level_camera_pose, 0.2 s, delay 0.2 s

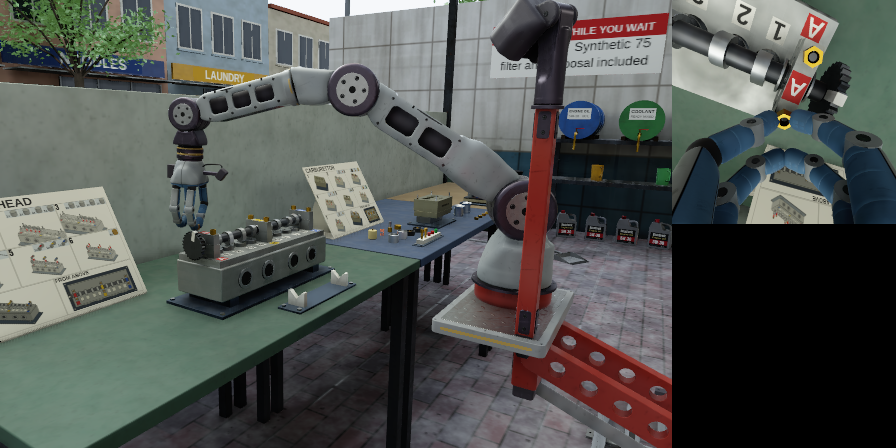R -344 240 1160, -6 100 1, -14 1 -99, 7, tips 18 -11 146, 18 12 146, -18 6 144, -18 -5 144. Base. Camera 441, 0 20 98, 100 -2 0
R414560540494600501486501401007t500500500i500500500m500500500r500500500 B500500500

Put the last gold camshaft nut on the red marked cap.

R416560543498600506413501450000t500513494i500480491m500488494r500513494
